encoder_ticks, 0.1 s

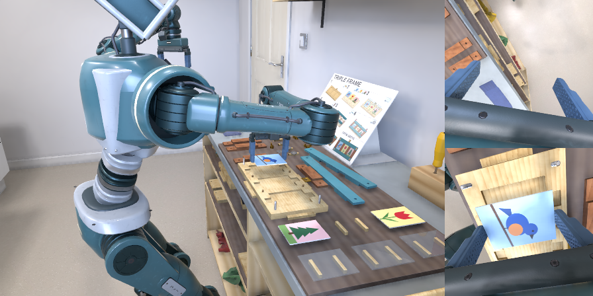R joints 80 31 -86 104 -97 89 2, 427 -84 78, -2 4 -100, 94 -34 -3, 101. L joints 135 76 -97 120 -60 115 -102, 302 331 326, 0 -1 -100, -47 88 -1, 110. Torso joints 377. Base. Camera -243 -872 515, 49 79 -36, 84 -54 -2
2956,2403,1069,3231,944,3058,2073,101,3586,2917,941,3414,1365,3358,891,110,377,0,0,2048

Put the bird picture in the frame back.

2933,2376,1056,3208,917,3032,2079,91,3586,2917,941,3415,1366,3358,891,110,377,0,0,2048
